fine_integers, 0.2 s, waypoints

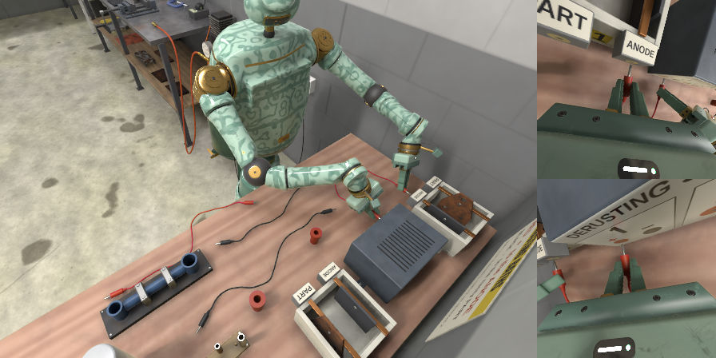R 603 21 46, 43 34 -84, -1 -93 -38, 13. L 605 159 86, 40 -35 -85, 0 -92 38, 13. Base. Camera 798 -599 842, -51 41 -76, 62 78 0
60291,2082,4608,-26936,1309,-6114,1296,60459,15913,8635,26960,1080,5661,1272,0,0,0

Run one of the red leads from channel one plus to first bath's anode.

61034,2088,4601,-26938,1323,-6149,6,61251,15950,8676,26954,1094,5701,0,-3,-1,0
